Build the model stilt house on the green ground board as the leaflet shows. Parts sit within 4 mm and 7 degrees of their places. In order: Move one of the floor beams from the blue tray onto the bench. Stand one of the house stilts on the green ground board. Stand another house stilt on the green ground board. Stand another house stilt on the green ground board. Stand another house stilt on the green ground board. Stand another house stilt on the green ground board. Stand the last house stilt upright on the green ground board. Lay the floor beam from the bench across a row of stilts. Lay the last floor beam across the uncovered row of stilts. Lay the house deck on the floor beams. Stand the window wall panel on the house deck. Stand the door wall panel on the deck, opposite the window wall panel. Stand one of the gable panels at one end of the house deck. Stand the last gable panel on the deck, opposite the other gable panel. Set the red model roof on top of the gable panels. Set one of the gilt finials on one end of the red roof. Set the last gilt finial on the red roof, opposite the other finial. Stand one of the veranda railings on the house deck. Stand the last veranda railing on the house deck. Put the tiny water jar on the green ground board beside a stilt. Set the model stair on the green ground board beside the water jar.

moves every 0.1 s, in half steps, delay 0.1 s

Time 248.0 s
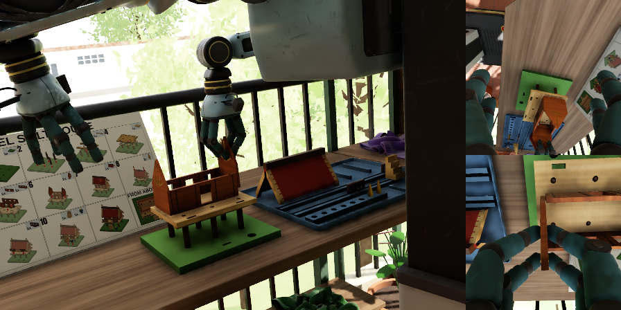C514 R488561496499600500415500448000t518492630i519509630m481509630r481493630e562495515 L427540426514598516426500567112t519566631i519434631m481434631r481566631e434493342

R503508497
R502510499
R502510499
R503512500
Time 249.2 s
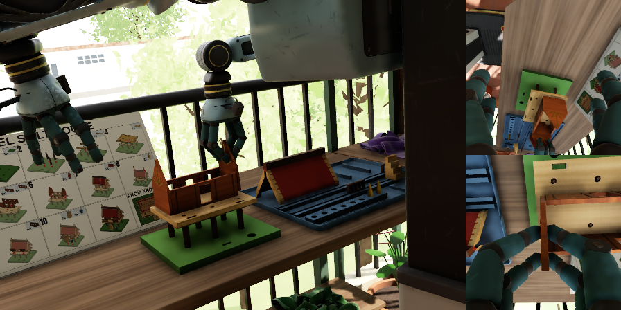C514 R488563496500600501414501448000t518492630i519508630m481509630r481493630e561496514 L427541426514598516426500567112t519566631i519434631m481434631r481566631e434493342

hold
R504496499
R504492499
R504488499
R503488500
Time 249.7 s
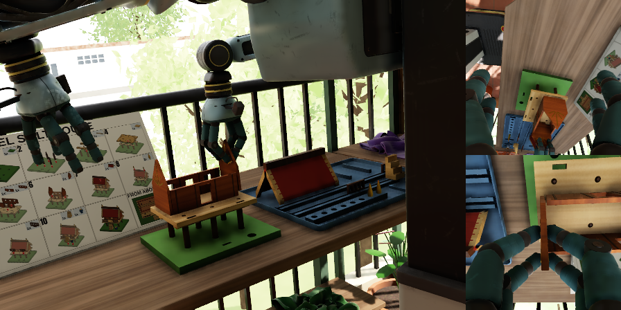C514 R488563495500600501414501448000t518492630i519509630m481509630r481493630e561496514 L427541426514598516426500567112t519566631i519434631m481434631r481566631e434493342

R503490500
hold
hold
hold
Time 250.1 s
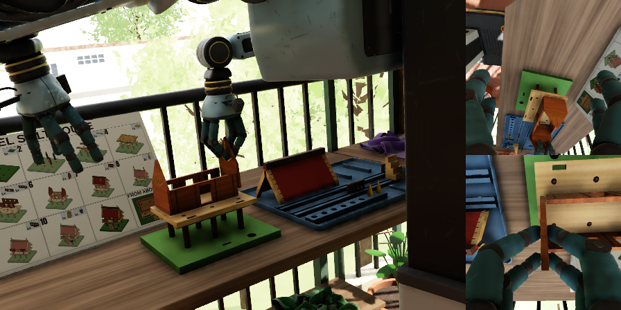C514 R488561495500600501414501448000t518492630i519509630m481509630r481493630e562495515 L427540426514598516426500567112t519566631i519434631m481434631r481566631e434493342

hold
R502504499500500503500
R500508500
R500510500
R502512499
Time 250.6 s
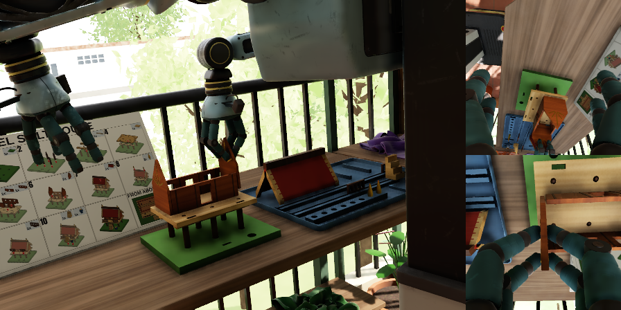C514 R488562495499600501414500448000t518492630i519509630m481509630r481493630e562496515 L427540426514598516426500567112t519566631i519434631m481434631r481566631e434493342

R502512499
R502512499
R503514500
R503498500
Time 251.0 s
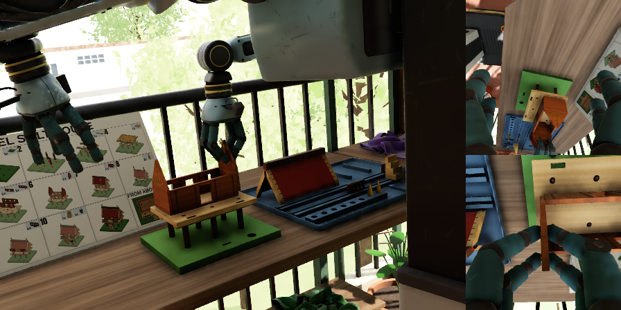C514 R488563495499600501414499448000t518492630i519508630m481509630r481493630e562496514 L427540426514598516426500567112t519566631i519434631m481434631r481566631e434493342

hold
hold
hold
Rt501511495i500478487m500477487
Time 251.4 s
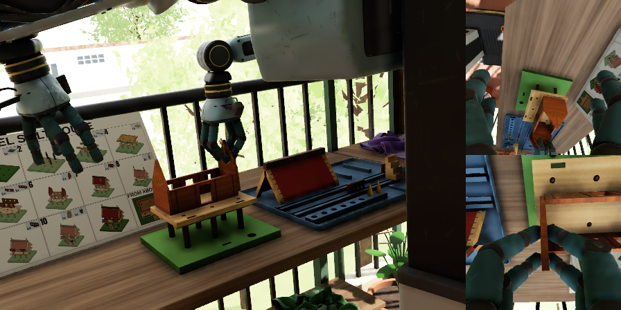C514 R488563496499600501414500448000t518492630i519508630m481509630r481493630e562497514 L427541426514598516426500567112t519566631i519434631m481434631r481566631e434493342

hold
R504498499
R504494499500500503500
R504492499498498504500
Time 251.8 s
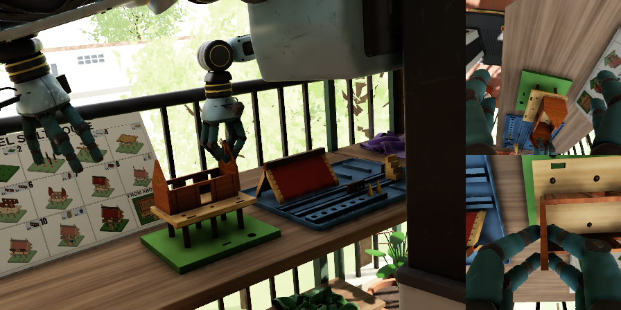C514 R488563495499600501414500448000t519492630i519508630m481509630r481492630e562496514 L427540426514598516426500567112t519566631i519434631m481434631r481566631e434493342

R504494499497496505500
R504498499
R504504499
R503510500
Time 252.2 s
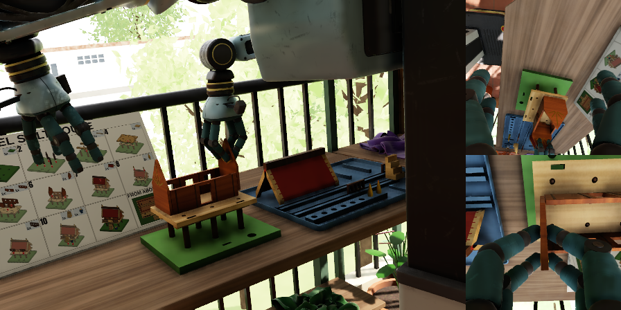C514 R488563495497600499415497447000t519492630i519508630m481509630r481492630e563496515 L427540426514598516426500567112t519566631i519434631m481434631r481566631e434493342

R503512500
R502514499
R502514499
R503512500
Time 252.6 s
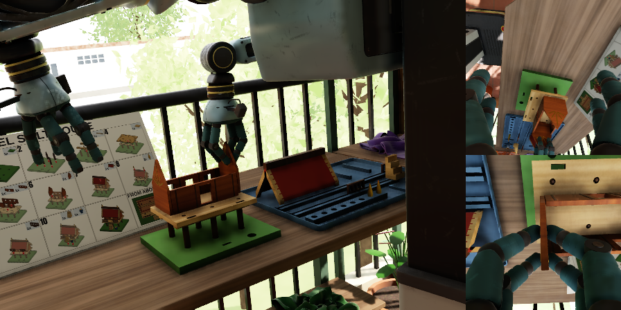C514 R488565495497600499415497447000t519492630i519508630m481509630r481492630e563497515 L427541426514598516426500567112t519566631i519434631m481434631r481566631e434493342

hold
R503502500
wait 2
Rt500506497i500489494m500488494r500511495
Rt500500501i500501500m500500501r500499500
Rt500498500i500502500m500502500r500498500
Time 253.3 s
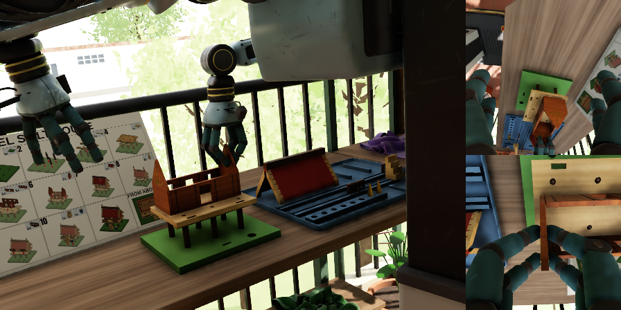C514 R488566495497600499415497447001t519492630i519509630m481509630r481492631e563498514 L427541426514598516426500567112t519566631i519434631m481434631r481566631e434493342

Rt500496500i500504500m500504500r500496500
hold
hold
Rt500498500m500502500r500497500
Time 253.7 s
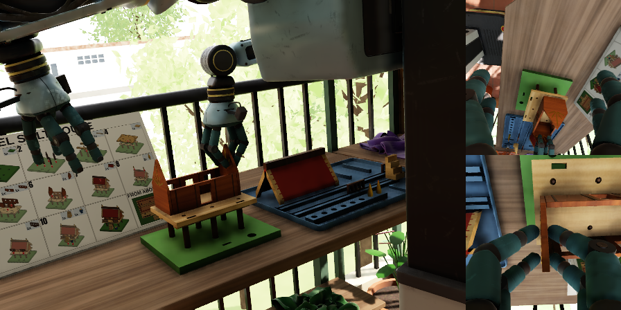C514 R488566495497600499415497447009t519488630i519513630m481513631r481488631e563498514 L427541426514598516426500567112t519566631i519434631m481434631r481566631e434493342

Ri500501500
R504492499t500498501i500502501
R503478500m500501500
R503450500
R503418500r500499500
R511402507500508500500t500496500i500505500m500505500r500495500
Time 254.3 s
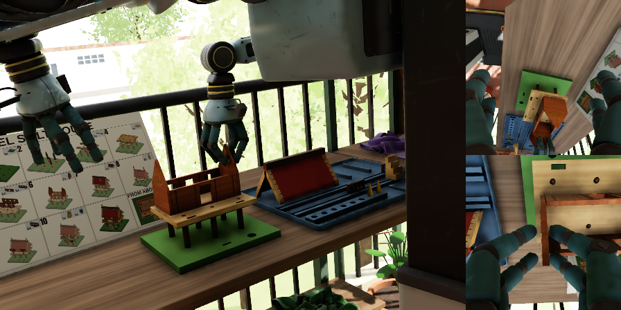C514 R488563495497600499415497447013t519485631i519514631m481514631r481486631e563497515 L427541426514598516426500567112t519566631i519434631m481434631r481566631e434493342

R523406518499520498500
R541428536499540498500
R562456555499560498500e562476516
R581482576500580497500e582480515
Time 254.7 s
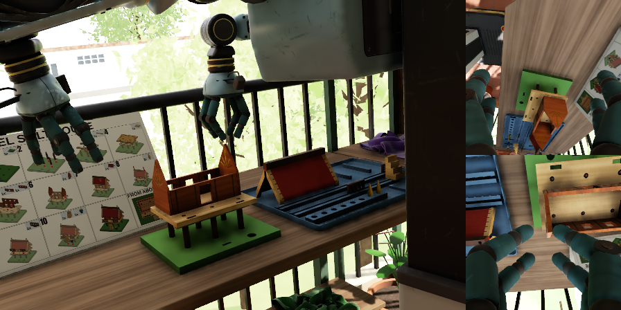C514 R490549498496600499411497455021t519482631i519519631m481519631r481482631e567492517 L427541426514598516426500567112t519566631i519434631m481434631r481566631e434493342

R596496590500596497500
R605516598499604496500
R609540602497610497500
R610564604497610497500
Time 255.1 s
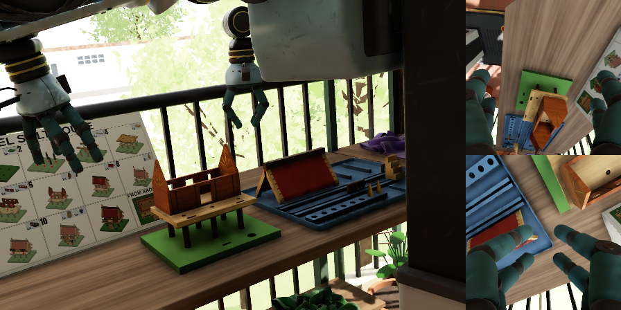C514 R504547510498600500400498500022t519481631i519519631m481519631r481481631e581489519 L427540426514598516426500567112t519566631i519434631m481434631r481566631e434493342

R610586604500612497500
R605596598500606497500
R597598588500596497500
R580584571500578497500
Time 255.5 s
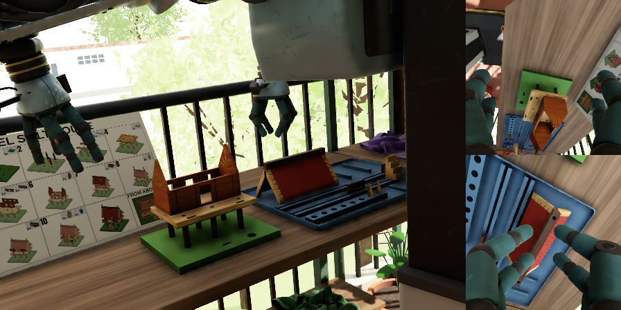C514 R520559527499600500417499556022t519481631i519519631m481519631r481481631e596491517 L427540426514598516426500567112t519566631i519434631m481434631r481566631e434493342

R559562552500556500500
R537536532500536500500
R520518515
R509506505
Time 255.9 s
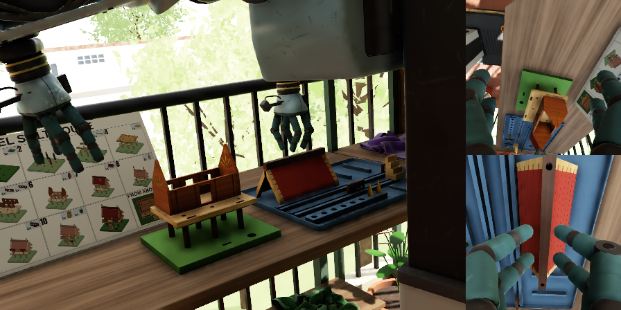C514 R531570536500600499443500582022t519481631i519519631m481519631r481481631e601493515 L427540426514598516426500567112t519566631i519434631m481434631r481566631e434493342

hold
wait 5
R499498498
hold
hold
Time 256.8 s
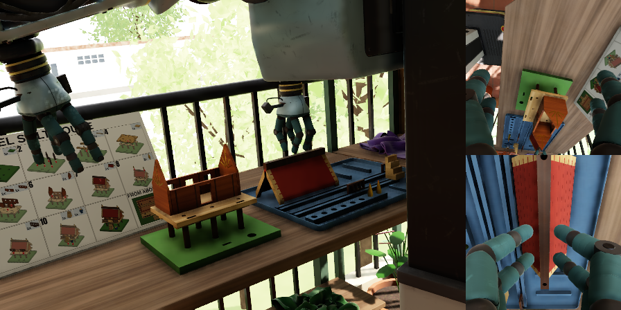C514 R532571537500600499446500584022t519481631i519519631m481519631r481481631e601493515 L427540426514598516426500567112t519566631i519434631m481434631r481566631e434493342

R500500497
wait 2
R502504499502500499500
R499512498
R499524498
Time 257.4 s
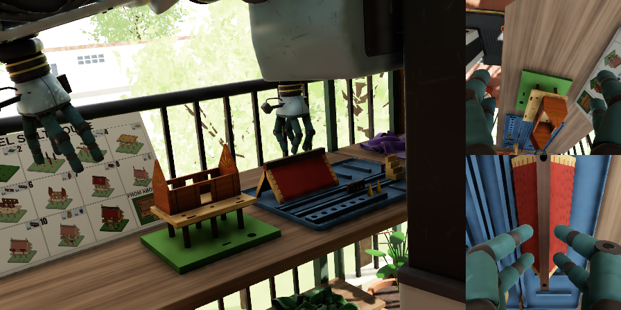C514 R531572537500600500446500584022t519481631i519519631m481519631r481481631e601493515 L427540426514598516426500567112t519566631i519434631m481434631r481566631e434493342

R499534498
R502532499e488506502
R503526500
R502516499501500502500
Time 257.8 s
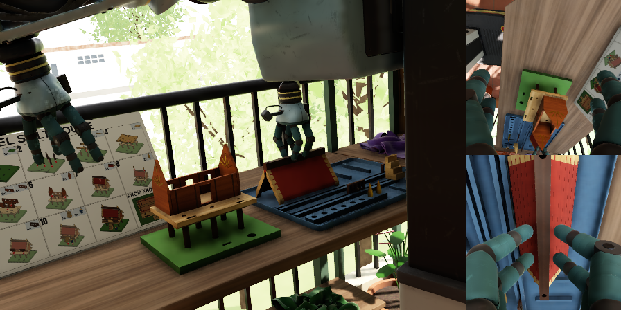C514 R531576537501600500446500584022t519481631i519519631m481519631r481481631e600495515 L427540426514598516426500567112t519566631i519434631m481434631r481566631e434493342

hold
hold
Rt500505500i500496500m500496500r500504500
hold
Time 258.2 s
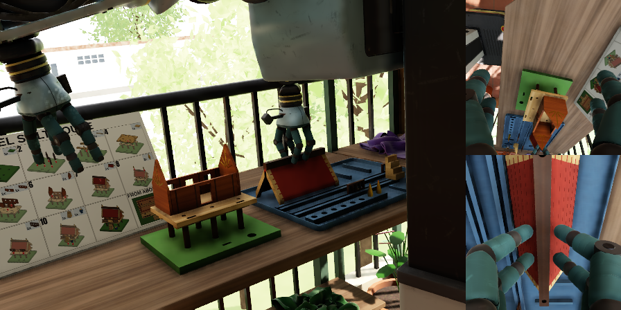C514 R531578537500600500446500584022t519481631i519519631m481519631r481481631e599495515 L427540426514598516426500567112t519566631i519434631m481434631r481566631e434493342

Rt500505500i500496500m500496500r500504500
Rt500505500i500496500m500496500r500504500
Ri500496500m500496500r500504500
Rt500500499i500496500m500496500r500504500
Rt500507497i500489496m500490496r500509496
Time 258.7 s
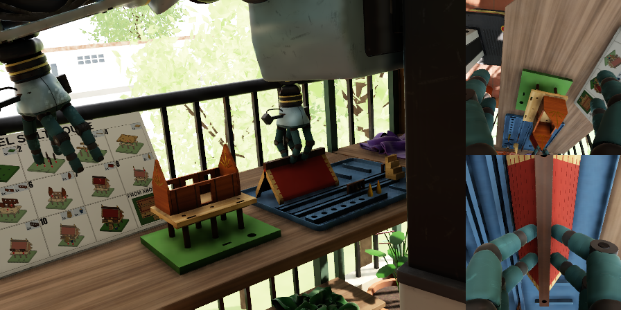C514 R531578537500600500446500584011t519487632i519515631m481515631r481486631e599495515 L427540426514598516426500567112t519566631i519434631m481434631r481566631e434493342

Rt500515492i500478489m500479489r500520489
Rt500522489i500471483m500471483r500529483
hold
Rt500520490r500527484
Rt500519490
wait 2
R502486499
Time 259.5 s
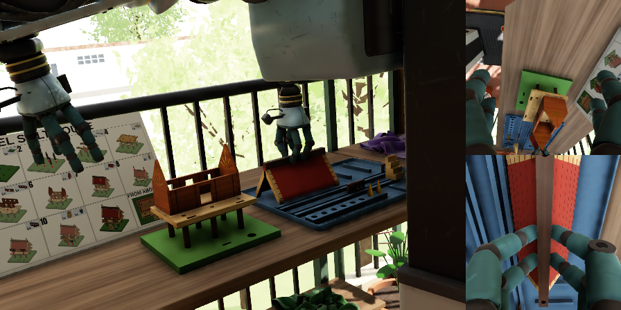C514 R531578537500600500446500584008t519489630i519513631m481512630r481488630e599495515 L427540426514598516426500567112t519566631i519434631m481434631r481566631e434493342

R500470497
R495440488
R487414475
R472390451
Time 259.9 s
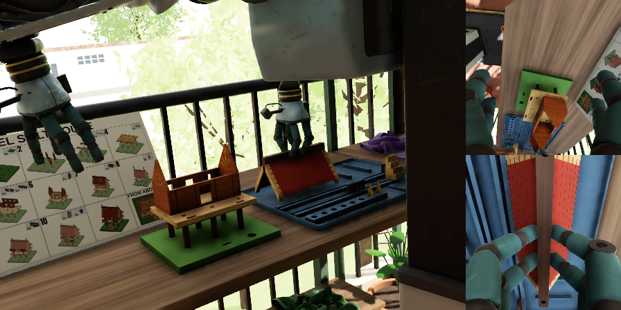C514 R531573536500600500446500584008t519489630i519513631m481512630r481488630e600494515 L427540426514598516426500567112t519566631i519434631m481434631r481566631e434493342

R455376428
R435370403
R418370386e436476520
R405376376
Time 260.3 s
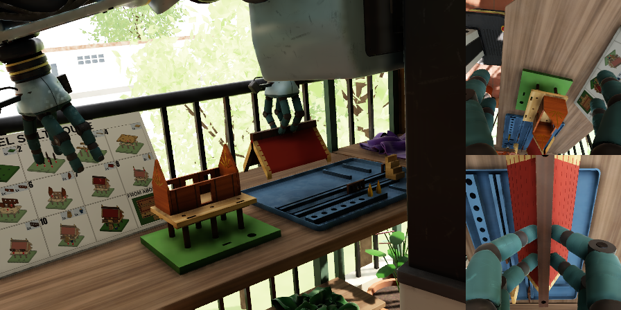C514 R523554526500600501446499584008t519489630i519513631m481512630r481488630e600490516 L427540426514598516426500567112t519566631i519434631m481434631r481566631e434493342

R395386374
R388412378
R381440383t500519491i500471483
R377466387
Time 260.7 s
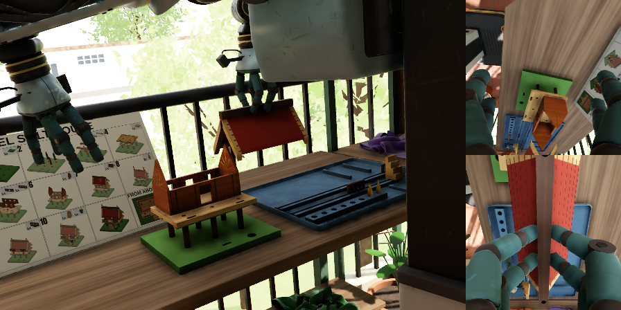C514 R506538507500600501446499584008t519489630i519513631m481512630r481488630e585487519 L427540426514598516426500567112t519566631i519434631m481434631r481566631e434493342

R372484393
R372504403e353500461
R376520414
R391542429
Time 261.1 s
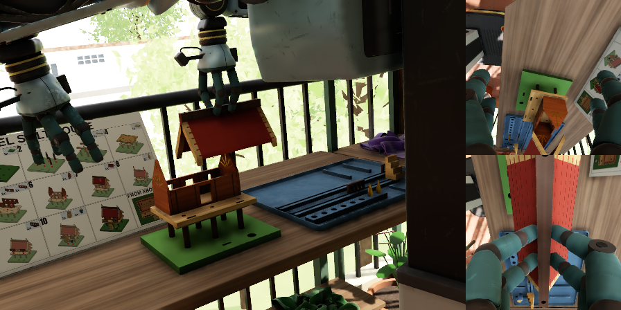C514 R486536491501600500446500584008t519489630i519513631m481512630r481488630e561488516 L427540426514598516426500567112t519566631i519434631m481434631r481566631e434493342

R413556445
R442558465
R466546481
R485530492
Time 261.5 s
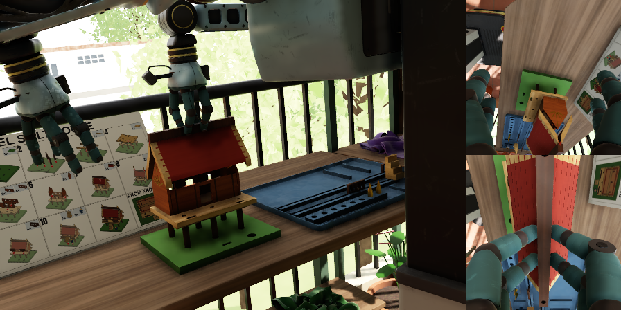C514 R472544483501600500446500584008t519489630i519513631m481512630r481488630e545490508 L426541426514598516426500567112t519566631i519434631m481434631r481566631e434493342

R496514498501500502500
hold
hold
hold
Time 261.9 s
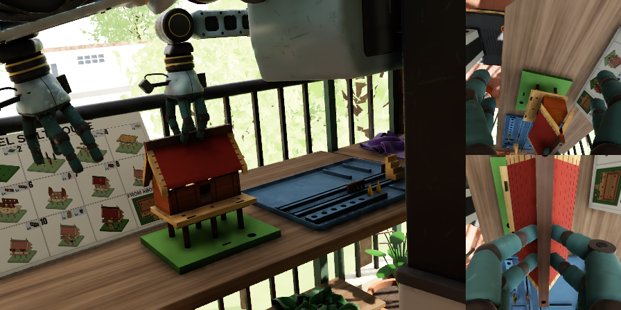C514 R471547482501600501446500584008t519489630i519513631m481512630r481488630e543492507 L427541426514598516426500567112t519566631i519434631m481434631r481566631e434493342

hold
hold
hold
R504498502
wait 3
R506498501
R507500499500498503500
R507502499500496503500
